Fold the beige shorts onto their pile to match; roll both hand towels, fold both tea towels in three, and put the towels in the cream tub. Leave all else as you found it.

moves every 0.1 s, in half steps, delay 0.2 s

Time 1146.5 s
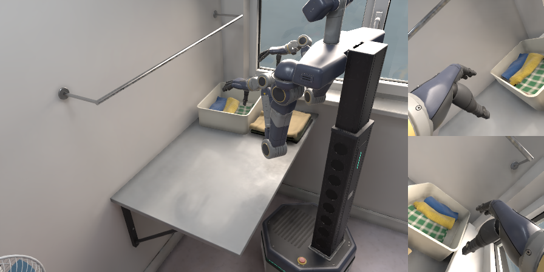C534 R579689709460591515415458532096t515488623i521604625m504606626r487607622l472604602e634715653 L524689616470590530564543436096t515512623i521398625m504394625r487393622l472396602e562723552

Li500496499
R502498499 L502500499
hold
hold
hold
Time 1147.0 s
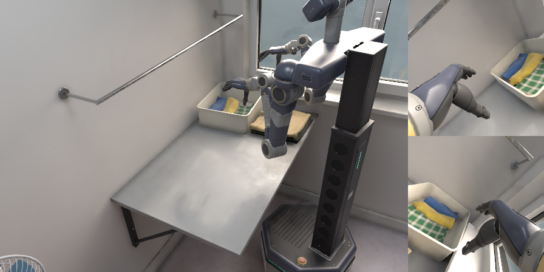C534 R579689709460591515415458532096t515488623i521604625m504606626r487607622l472604602e634715653 L524689617470591530564542436096t515512623i521395624m504394625r487393622l472396602e562723552

hold
hold
hold
hold
hold
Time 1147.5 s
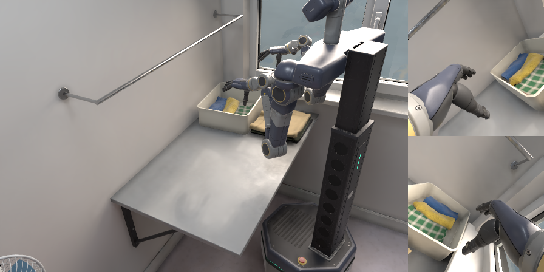C534 R579689709460591515415458532096t515488623i521604625m504606626r487607622l472604602e634715653 L525689617470591530564542436096t515512623i521394624m504394625r487393622l472396602e562723552

hold
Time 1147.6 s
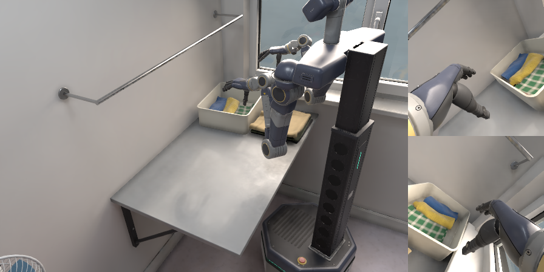C534 R579689709460591515415458532096t515488623i521604625m504606626r487607622l472604602e634715653 L525689617470591530564542436096t515512623i521394624m504394625r487393622l472396602e562723552

hold
hold
hold
hold
hold
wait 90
done
